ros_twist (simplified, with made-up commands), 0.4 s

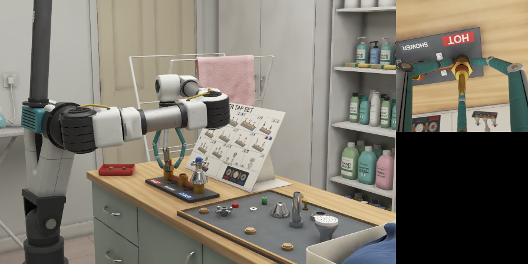R 491 34 944, 0 0 -100, 67 74 0, 43, tips 0 -28 200, 24 14 200, -24 14 199. Base. Camera -575 -1607 1430, 58 79 -18, 81 -59 -1

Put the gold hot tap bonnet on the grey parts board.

twist: {linear: {x: 0.001, y: -0.001, z: 0.000}, angular: {x: 0.00, y: 0.00, z: -0.61}}
gripper: {position: 0.047}
thumb: {thumb_x: 0.000, thumb_y: 0.000, thumb_z: 0.000}
index: {index_x: 0.000, index_y: 0.000, index_z: 0.000}
middle: {middle_x: 0.000, middle_y: 0.000, middle_z: 0.000}
cmd_vel: {linear: {x: 0.000, y: 0.000}, angular: {z: 0.000}}
